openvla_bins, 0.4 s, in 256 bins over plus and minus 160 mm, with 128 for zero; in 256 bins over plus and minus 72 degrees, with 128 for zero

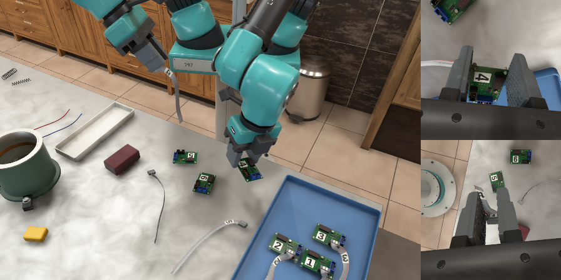R -109 -163 648, 58 67 45, -13 63 -77, 16. L 70 34 686, -19 69 70, 91 -15 40, 39. Camera 1395, -1 -73 -68

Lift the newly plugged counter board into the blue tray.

128 128 128 128 128 128 19 112 99 103 156 62 94 70
